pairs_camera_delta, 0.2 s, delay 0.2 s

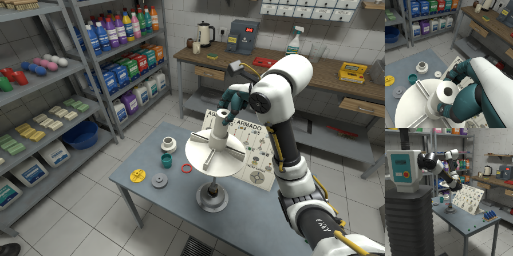R 95 -37 559, -38 70 60, -7 -67 74, 35, tips 14 20 124, 24 70 125, 6 70 125, -10 43 56, -22 42 51. Base. Head -18 42. Camera 844, 0 -74 -67

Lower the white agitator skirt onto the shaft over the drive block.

position x=+2 y=+0 z=-2 rotation rx=+0.0 ry=+0.1 rz=+0.2 grip=-15 thumb thumb_x=+3 thumb_y=+26 thumb_z=-7 index index_x=-2 index_y=-13 index_z=-3 middle middle_x=+0 middle_y=-13 middle_z=-5 ring ring_x=-1 ring_y=+0 ring_z=+1 little little_x=+0 little_y=+0 little_z=+0 | base forward=+0 left=+0 turn_left=+0.0
